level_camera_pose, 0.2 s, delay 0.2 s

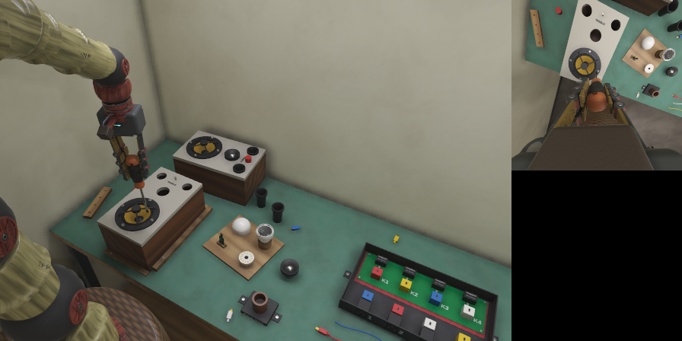R -307 632 743, 1 100 -2, 100 -1 -9, 31. Base. Camera 954, 0 65 76, 100 0 0
R423658436501600498600499491031 B500500500

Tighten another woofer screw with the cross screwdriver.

R415657441502600499565499576001
